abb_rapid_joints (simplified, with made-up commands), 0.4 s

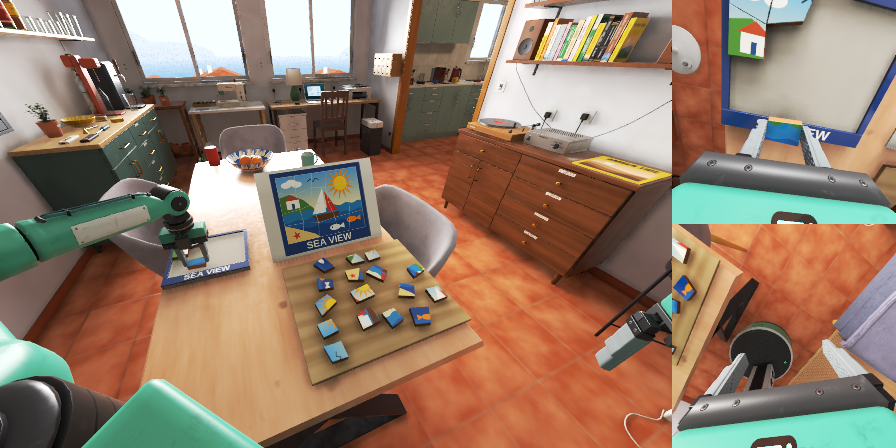R joints 101 65 -80 128 -74 103 -115, 425 -285 253, 0 0 -100, 0 -100 0, 110. L joints 98 91 -107 94 90 -82 48, 446 655 63, -1 -1 -100, 71 -70 0, 48. Torso joints 535. Base. Camera 134 38 582, 74 34 -58, 41 -91 0
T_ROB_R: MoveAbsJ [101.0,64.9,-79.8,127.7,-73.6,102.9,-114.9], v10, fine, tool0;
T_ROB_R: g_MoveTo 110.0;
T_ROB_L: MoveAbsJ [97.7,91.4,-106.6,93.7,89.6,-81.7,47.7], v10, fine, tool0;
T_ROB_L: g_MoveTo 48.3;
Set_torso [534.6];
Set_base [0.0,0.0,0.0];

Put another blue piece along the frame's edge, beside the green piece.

T_ROB_L: MoveAbsJ [94.7,89.6,-105.2,78.2,92.0,-79.9,35.4], v300, fine, tool0;
T_ROB_L: g_MoveTo 35.2;
